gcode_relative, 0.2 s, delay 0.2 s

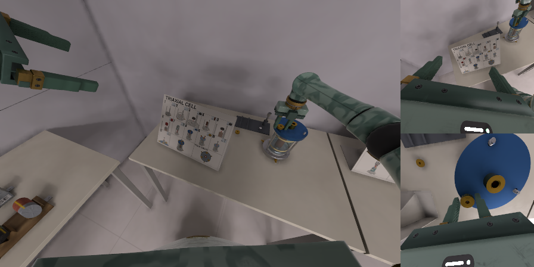R 551 -410 1064, -1 -1 -100, -32 -95 1, 36. L 396 230 1412, 69 -45 -57, -71 -59 -40, 110. Base. Camera 108 -4 1512, 68 -3 -73, -4 -100 0

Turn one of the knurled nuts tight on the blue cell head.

T1 G91 G1 X0.0 Y0.0 Z0.0 A0.0 B0.0 C0.0 S0.0
